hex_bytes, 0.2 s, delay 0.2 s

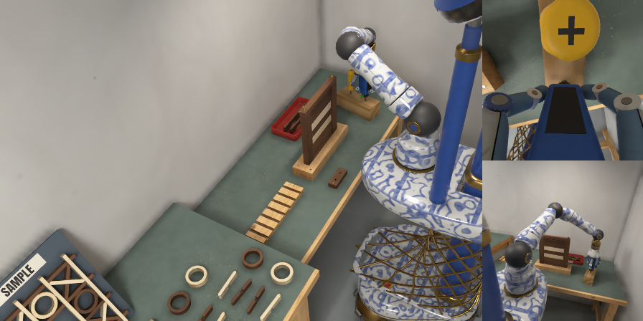R 350 1258 1668, 1 100 0, 99 -1 16, 40, tips 0 -27 146, 27 17 146, -22 13 146. Base. Camera 1395, -11 69 72, 99 15 0

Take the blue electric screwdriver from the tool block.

80080366B800800800D248008008008047ED807800800800800800800
